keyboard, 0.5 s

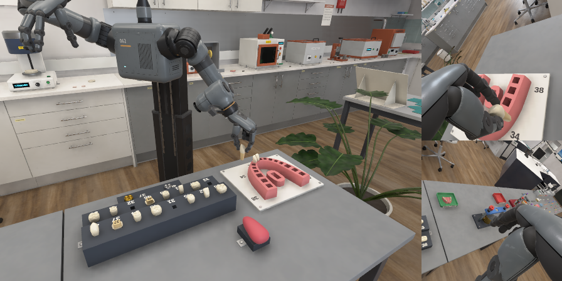R -438 59 728, 0 100 0, -42 0 -91, 96, tips 17 -13 122, 29 106 123, 6 107 125, -18 107 121. L 125 413 785, 1 100 0, -96 1 29, 7, tips 16 -29 124, 25 -60 125, 6 -45 65, -13 -42 58. Base. Camera 571, 0 44 90, 100 -1 0

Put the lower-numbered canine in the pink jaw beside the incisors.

L> d48 f8 w52 q19 x7
